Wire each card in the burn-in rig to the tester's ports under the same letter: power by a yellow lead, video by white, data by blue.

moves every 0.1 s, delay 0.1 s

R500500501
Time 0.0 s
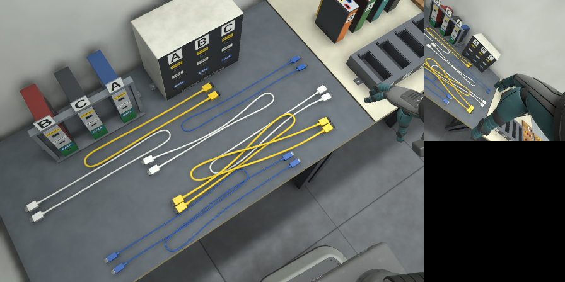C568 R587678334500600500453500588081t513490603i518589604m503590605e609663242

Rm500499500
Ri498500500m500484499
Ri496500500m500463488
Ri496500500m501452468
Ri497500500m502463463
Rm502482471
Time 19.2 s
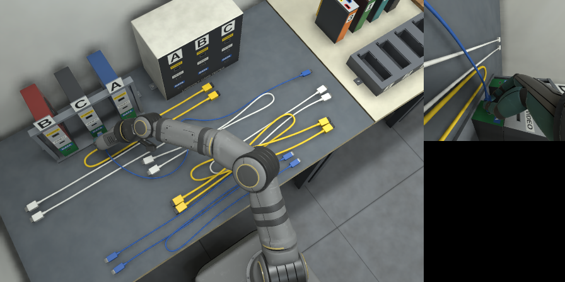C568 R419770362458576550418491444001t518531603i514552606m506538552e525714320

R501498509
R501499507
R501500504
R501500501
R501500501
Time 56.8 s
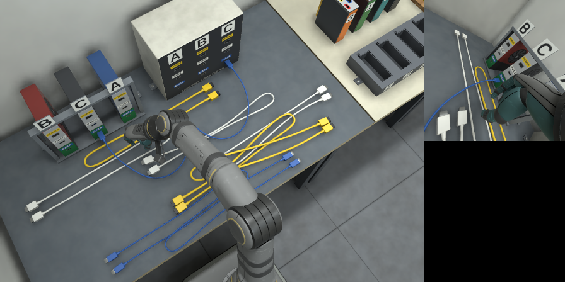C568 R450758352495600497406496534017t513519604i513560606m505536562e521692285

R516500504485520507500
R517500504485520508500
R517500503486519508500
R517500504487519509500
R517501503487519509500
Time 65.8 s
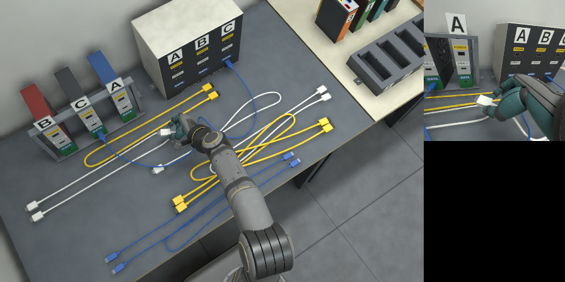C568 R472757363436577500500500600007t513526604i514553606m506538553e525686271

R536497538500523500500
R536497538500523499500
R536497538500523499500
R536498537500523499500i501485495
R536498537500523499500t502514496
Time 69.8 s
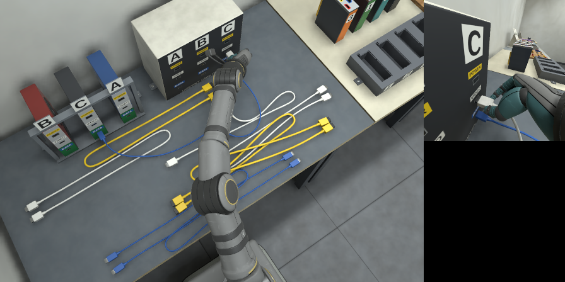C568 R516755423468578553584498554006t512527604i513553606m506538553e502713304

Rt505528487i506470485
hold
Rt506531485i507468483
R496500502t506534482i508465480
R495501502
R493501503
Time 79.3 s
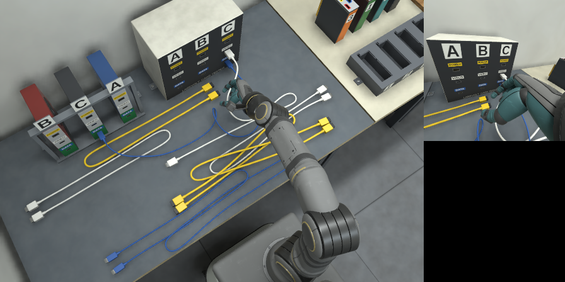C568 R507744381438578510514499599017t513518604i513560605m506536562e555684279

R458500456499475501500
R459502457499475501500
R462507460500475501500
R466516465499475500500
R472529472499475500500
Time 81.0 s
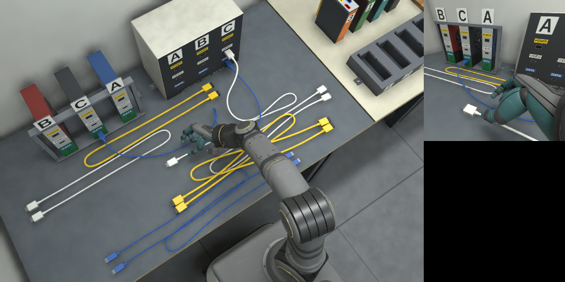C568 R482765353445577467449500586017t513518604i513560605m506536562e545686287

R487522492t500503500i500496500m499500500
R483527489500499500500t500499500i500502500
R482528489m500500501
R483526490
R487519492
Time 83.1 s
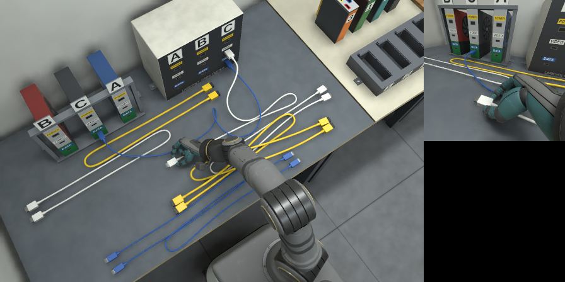C568 R474778348445577467448500586007t514526604i514554605m506537555e537688292

R500497500
R500491500
R500482501m500501499
R501470501
R501459501
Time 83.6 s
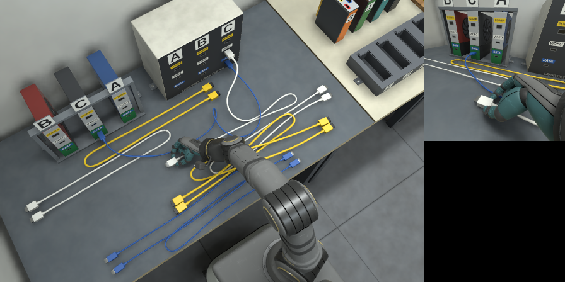C568 R474776348445577467448500586007t513526604i513553605m506537554e539688290

R501449500
R500443501
R500442501
R500447501
R501457500
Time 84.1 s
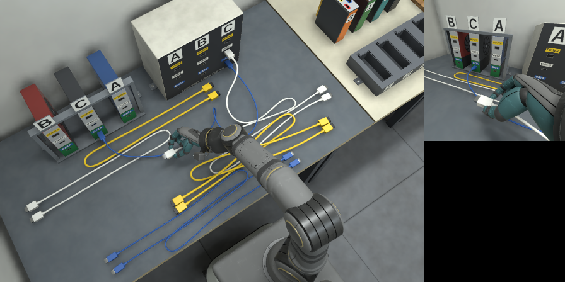C568 R474757348445577467448500586007t513526604i513553605m506538553e549685283

R501468500
R501480501t501511497
R500490501
hold
hold
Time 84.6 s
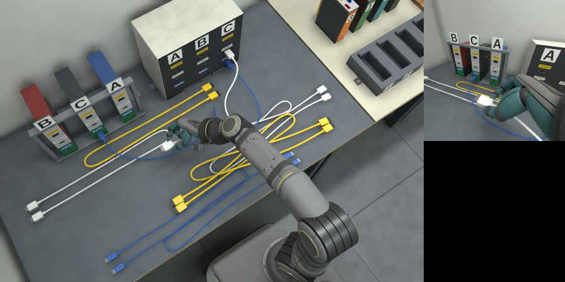C568 R474744348445577467448500586007t513526604i513553605m506538553e554684279

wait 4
R500500501
hold
hold
B500504500
B500514500
R499500500 B499530501
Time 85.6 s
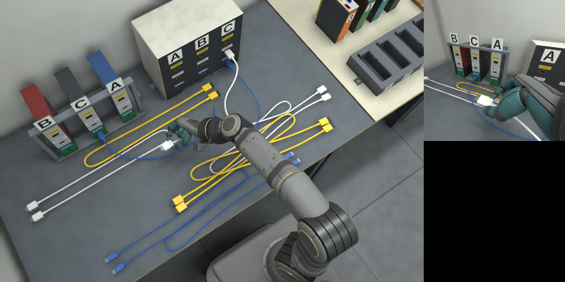C568 R474744348445577467448500586007t513526604i513553605m506538553e553684279

B499545502
B498556502
Rt502511496i501490497 B498561502
B498562501
R500500500 B499558501
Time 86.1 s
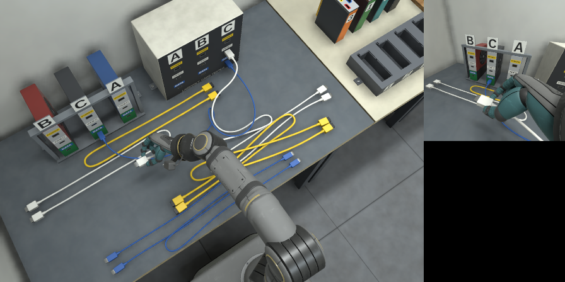C568 R455744334445577466448500585007t513526604i513553605m506538553e535684266

B499549501
B499535501
B499519501
hold
hold
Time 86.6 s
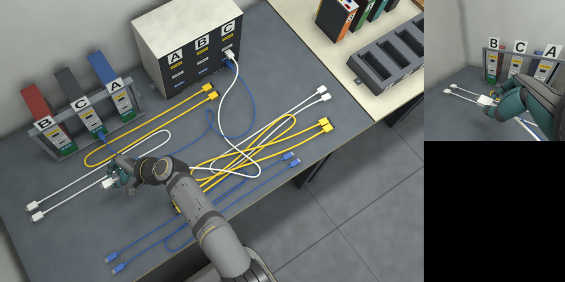C568 R436744321446577466448500585007t514526604i513554605m506538553e517684254

hold
hold
hold
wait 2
R499500505
R497500509500502500500
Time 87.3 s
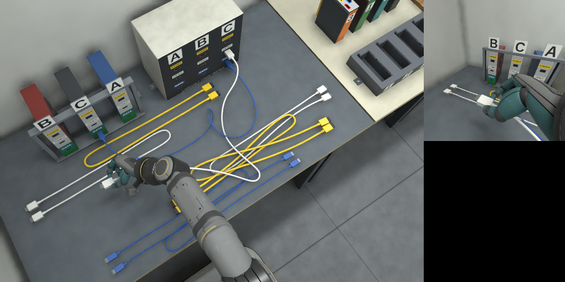C568 R437744321445577466448500585007t514526604i513554605m506538553e517684254

R495500515500505500500
R494500518500509500500t500510497
R494500520500514500500
R494500520500519499500
R494500518500523499500
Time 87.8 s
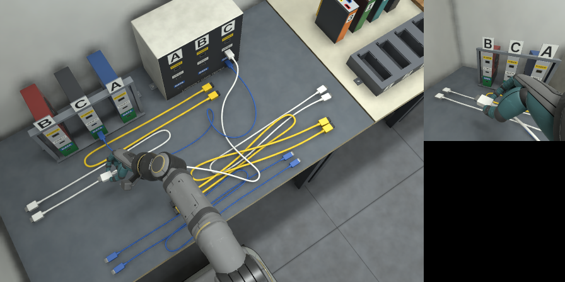C568 R435744327443577471454500589007t514526604i513554605m506538553e515684256

R494499517500524499500
R495499516501525500500
R495499516501525500500
R494499515500524500500
R493499514500524500500
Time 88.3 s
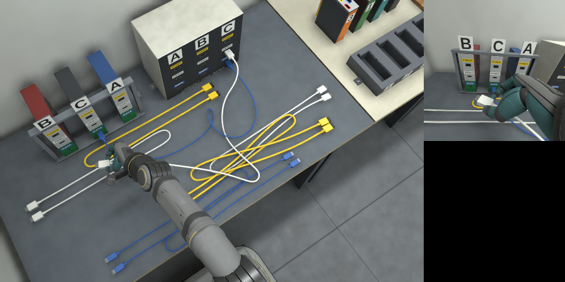C568 R433745334438578490485501599007t514526604i513554605m506538553e514684255

R493499515500524500500
R494499516501525500500
R494498517501525500500
R494498518501526500500
R494498518501526500500
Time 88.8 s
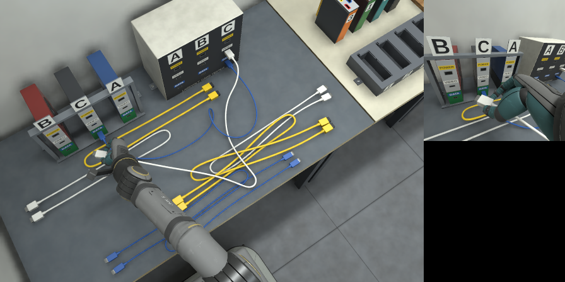C568 R430745340439578510517501598007t514526604i513554605m506538553e509685257

R494498517501526500500
R494499516501526500500
R494500515500526500500
R494503514500525500500
R494506512500525500500
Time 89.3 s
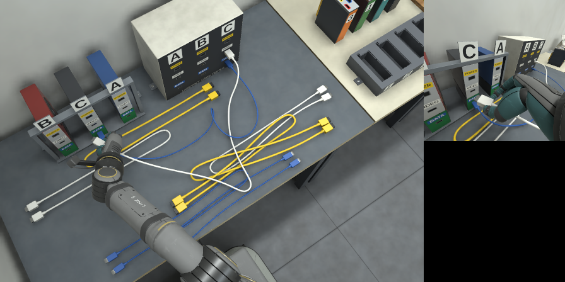C568 R428744347446578531551500586007t514526604i513554605m506538553e499688260

R495511509500524500500
R496514507500524500500
R496518506499522500500
R495520508500520500500
R494520510500515500500t499510497
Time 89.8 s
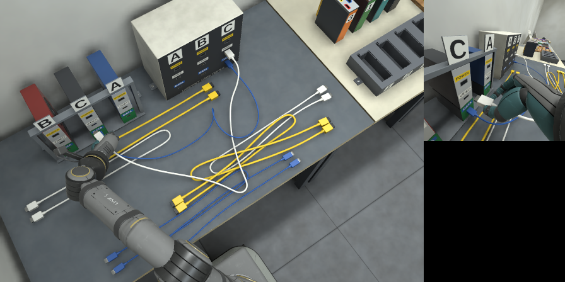C568 R426748351460578547576500565007t514526604i513554605m506538553e486694264

R493519513500510500500
R494515512
R495510511
hold
R498501504500500500500
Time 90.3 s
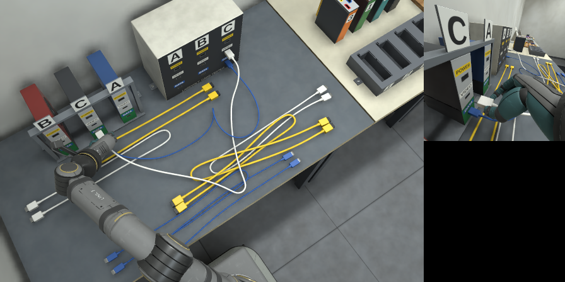C568 R423755356467579552585500553007t512526603i513554605m506538553e478702268

hold
hold
hold
Rt502510497
hold
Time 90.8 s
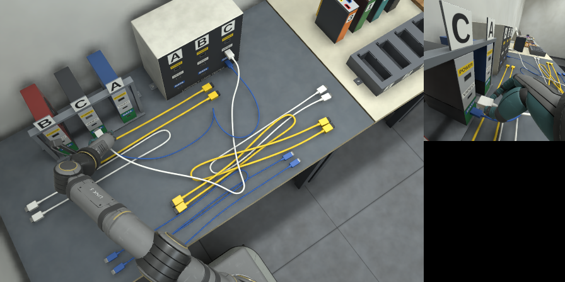C568 R423756357467579552585500553007t512526603i513554605m506538553e477702269

hold
R502499500
hold
hold
hold
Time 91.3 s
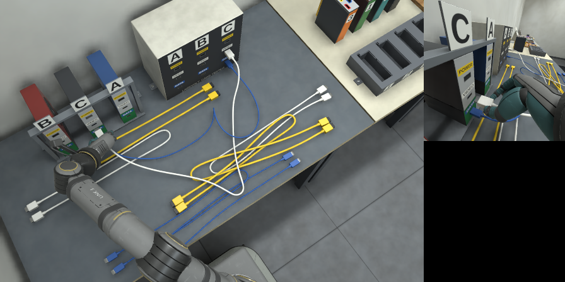C568 R423756357467579552585500553007t512526604i513554605m506538553e477702269

R499500503
R498499505500501500500
R497499507
R496499508
R497499508
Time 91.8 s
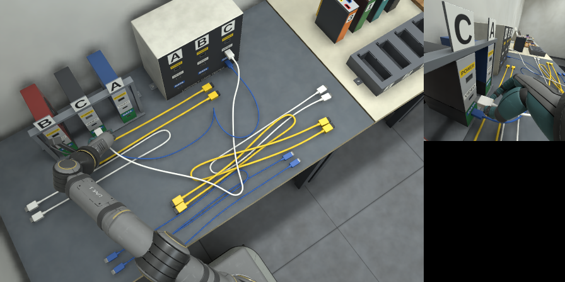C568 R422755358467579552585500553007t512526604i513554605m506538553e476703269

R497499507
R498499505
R498499505
R498500505
R498500505
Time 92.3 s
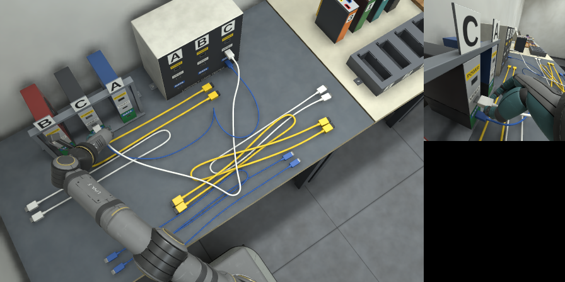C568 R421755360468579552585500552007t512526603i513554605m506538553e475705271

Rt503513496i502486495
Rt505516495i503483494
Rt505519494i503481493
Rt505521492i504479491
Rt506524490i505476489
Rt506525489i505475488
R498500503t507529485i506470484
R497501503t507530484
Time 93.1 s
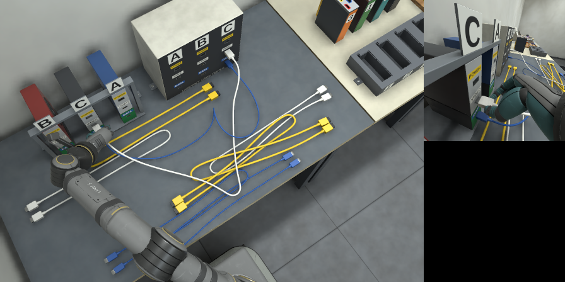C568 R421755361468579552585500552006t512527603i513553604m506538553e474706272

R496501503t507532484i507468483
R495501504i507467482
R494501505
R494501506
R494501507
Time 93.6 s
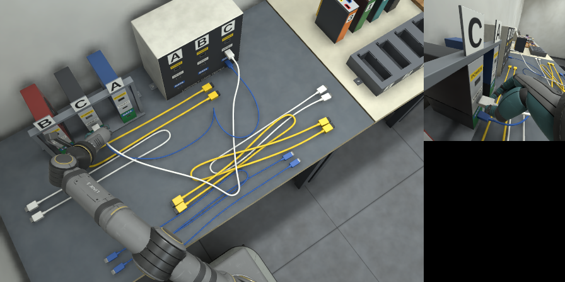C568 R420755361468579553585500552005t511528603i513554605m506538553e474707272

R495500507
hold
R496503506t507531484i507467482
R496505506
R496507506
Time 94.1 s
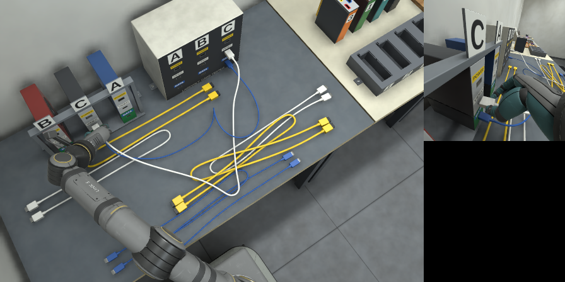C568 R420755361468579553586500552005t510529603i513554605m506538553e473708273

R496506506
hold
R495502505
R495499505
R495498505
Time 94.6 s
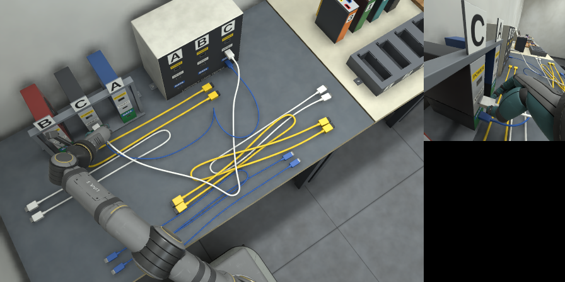C568 R420756362468579553586500552004t508529603i513554605m506538553e473708273

hold
R495501505
R495505504
R496506505
hold
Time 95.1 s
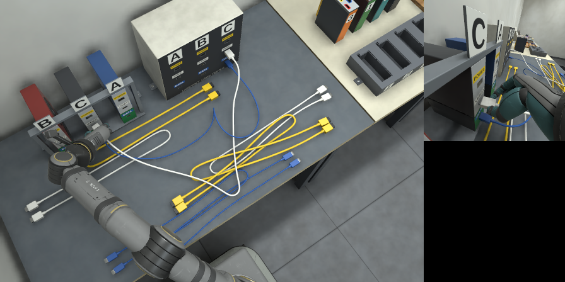C568 R420755362468579553586500552004t507529602i513554605m506538553e473709273

R495504504
R495501504
R495500503
hold
R497500502
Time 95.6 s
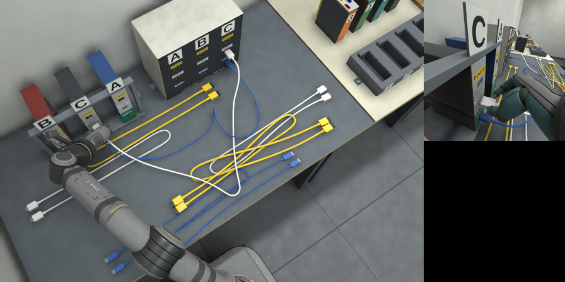C568 R420755362468579553586500552004t507529602i513554605m506538553e473709273

R499500500
R501500499
hold
R500500500500500500500
hold
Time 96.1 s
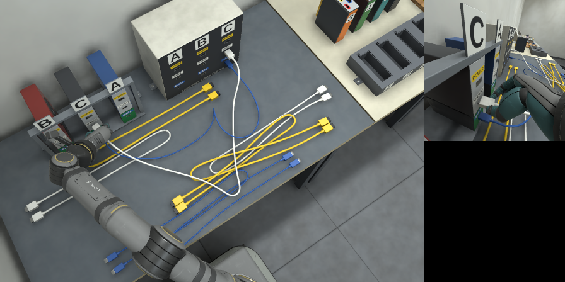C568 R420755362468579552585500552004t509529603i513554605m506538553e474707273

Rt507530484
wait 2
R498500500
R497500500
R495500500
R494500500
R493500502
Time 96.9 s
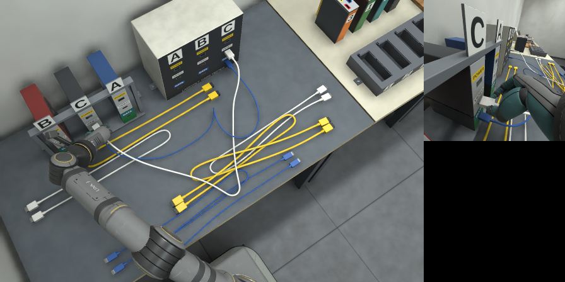C568 R420755362468579553586500552004t508529603i513554605m506538553e473708273

R492500504
R493500505
R493500505
hold
R494501505
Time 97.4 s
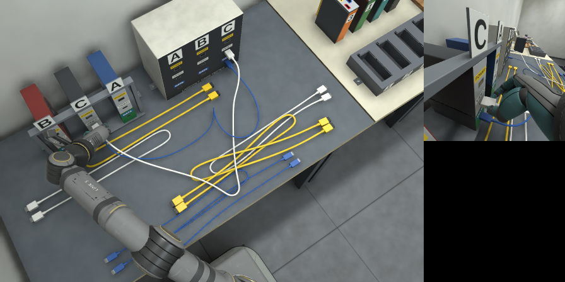C568 R419755362469579553586500551004t507530602i512555605m506538553e472709274

R495503505
R495505505t508528486i507465481
R495506504
hold
R495503504
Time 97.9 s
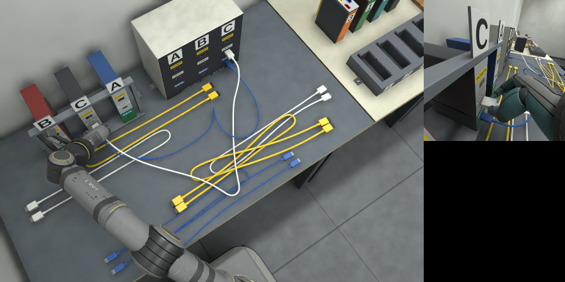C568 R419755362468579553586500551004t506530602i513555605m506538553e472710274

R494501504
R494500504
R494499503t510529485
R494501503
R494503504
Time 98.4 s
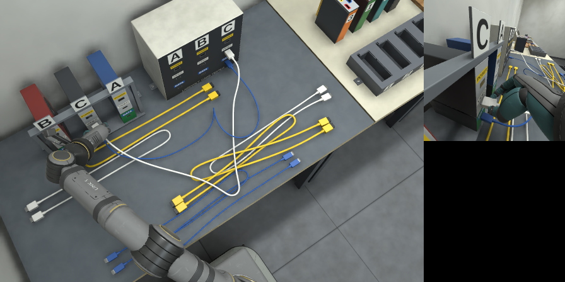C568 R419755363469579553586500551003t506530602i512555605m506538553e472710274

R495505504
R495506504
R495504504
R495502504
R494500504
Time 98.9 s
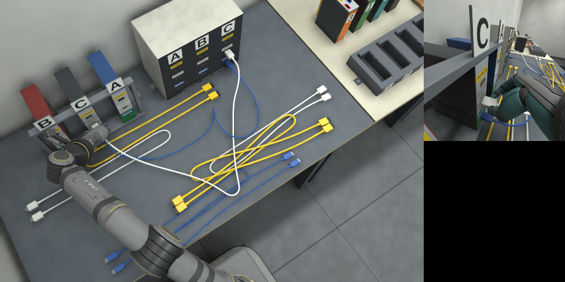C568 R419755363468579553586500551004t506530602i512555605m506538553e472710274

R494499504
R494500504
R495502504
R495505504
R495506504
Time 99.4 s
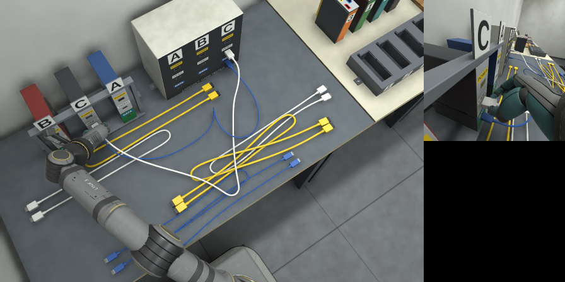C568 R418755363469579553586500551004t506530602i512555605m506538553e472710274

hold
hold
R495502504
R495500504
R496500503
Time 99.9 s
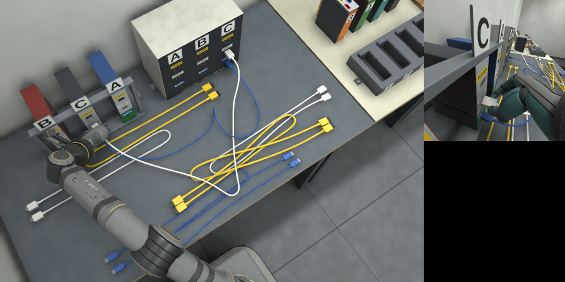C568 R418755363469579553586500551004t506530602i512555605m506538553e472710274

R497500502
R500501500
R502501498
hold
R502500499
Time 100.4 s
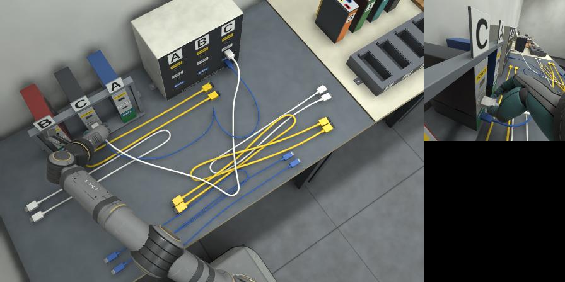C568 R419755362468579553586500552004t508530602i513555605m506538553e473709273

R501500500
hold
hold
Rt503516494i502481493
Rt500501500i500499500
Rt500499500i500501500
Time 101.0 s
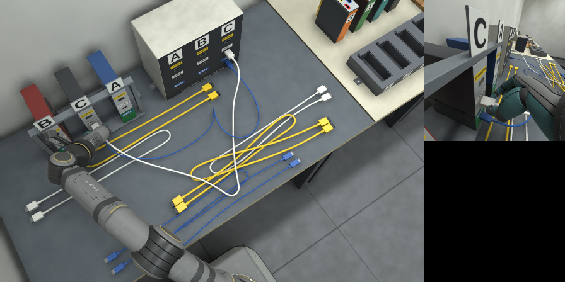C568 R419755362468579553585500552005t509529603i512555605m506538553e473708273

Rt500499500i501502500
Rt501499500i501502500
Rt500498500i500502500
Rt500497500i500502500
hold
Rt502496501i500499500m500499503
Rt503496501m500499506
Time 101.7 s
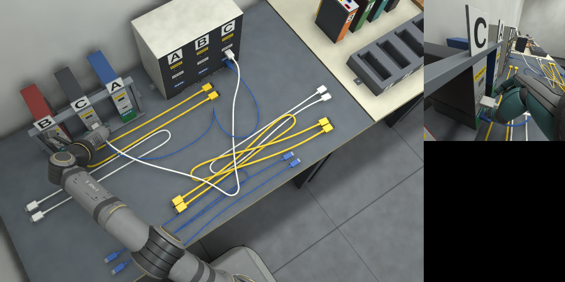C568 R419755362468579552585500552012t508524603i513560605m506538553e473708273

Rt503496501m500498506
R501500501t502498501m500500505
R502500500t502499501m500500504
R504501498501499500500
R506501495501499501500i499500500
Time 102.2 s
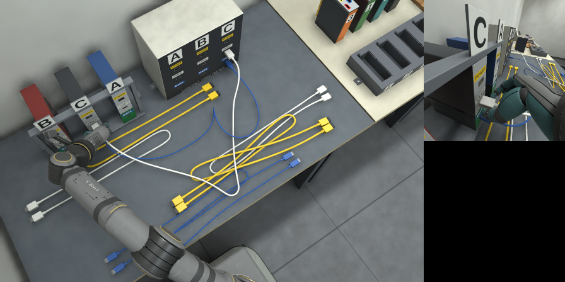C568 R419755362468579552585500552014t512520605i513558606m506536561e473708273

R509502493502498501500
R509501492502498501500t500506500i499494500m500500501
R508502493502498501500i500494500
Rt500506500i501494500
Rt500506500i501493500
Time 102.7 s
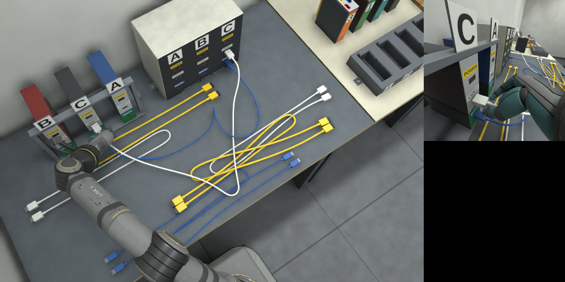C568 R422756359465577554584500554007t513525605i513554606m506536562e476704270

Rt500505500i501494500
Rt500506500i501494500
Rt500506500i501493500
Rt500506499i501494499
Rt501509497i501491497m500500499
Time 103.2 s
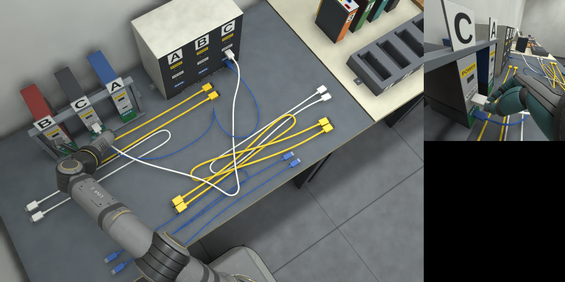C568 R422756359465577554584500554000t513531605i514547606m506536562e476703269

Rt502517494i503483494m500500498
Rt502522491i504478490m500500497
hold
R497500503m500500497
R497500503t502519493i502481492m500500497
R496500505
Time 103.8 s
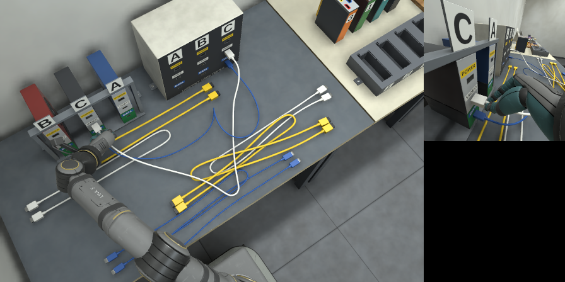C568 R422756359465577554584500554000t512532605i514546606m506536559e476703269

R494501506t503519492i504480491m500500497
R493501507t503522491i504477490
Rm500500497
hold
R495501506m500501498
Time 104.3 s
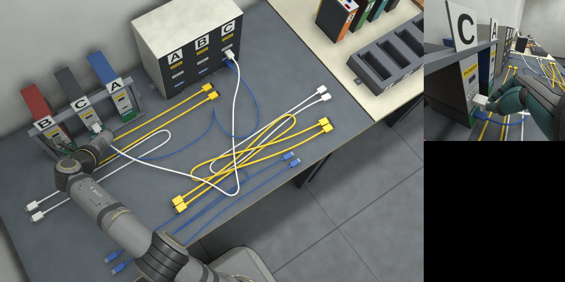C568 R422756359466577554584500554000t510534605i513547606m506536555e475705270

R498501503
R500501501
R501501499
hold
hold
